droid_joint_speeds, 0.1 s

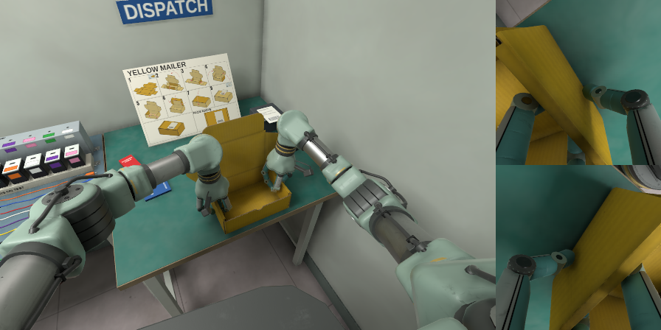R joints 50 27 -34 69 97 -127 -34, 578 -272 825, -2 14 -99, -14 98 15, 4, tips 0 -13 144, 5 7 141, -5 7 141. L joints 73 -3 -90 58 104 -96 10, 547 -69 823, 0 -4 -100, -16 99 -4, 8, tips 0 14 145, 7 -8 142, -6 -9 142. Torso joints 392. Base. Head -18 44. Camera 105 -27 1431, 68 -22 -70, -31 -95 0

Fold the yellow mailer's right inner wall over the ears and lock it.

[0.00, -0.03, -0.10, 0.11, -0.12, -0.07, 0.17, 0.94, 0.000, 0.000, 0.000, 0.000, 0.000, 0.000, 0.000, 0.000, 0.000, 0.15, 0.08, 0.00, 0.27, 0.16, -0.15, 0.23, 0.91, 0.000, 0.019, 0.002, 0.012, -0.006, 0.002, -0.012, -0.006, 0.002, 0.000, 0.000, 0.000, 0.00, 0.00, 0.00]
